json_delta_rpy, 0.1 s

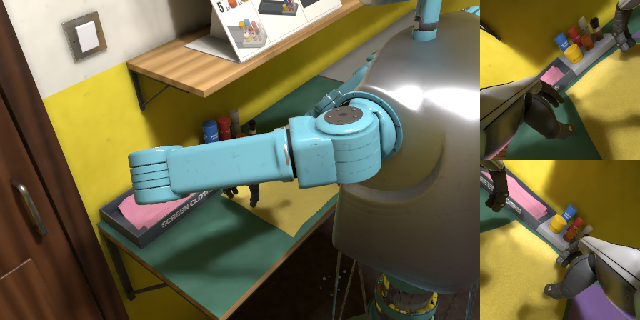R 393 -59 58, 5 7 -100, 100 -1 5, 50, tips 15 14 125, 21 79 125, 4 79 125. L 397 134 58, 5 -6 -100, -100 1 -5, 50, tips 15 -15 124, 21 -79 126, 4 -80 126. Base. Camera -217 738 813, 57 -57 -60, -75 -66 -9

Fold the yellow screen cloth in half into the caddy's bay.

{"right": {"position": {"x": -5.4, "y": -9.0, "z": -5.0}, "rotation": {"roll": 0.2, "pitch": 0.4, "yaw": -0.1}}, "left": {"position": {"x": -5.4, "y": -9.4, "z": -5.1}, "rotation": {"roll": -0.3, "pitch": 0.5, "yaw": 0.1}}}
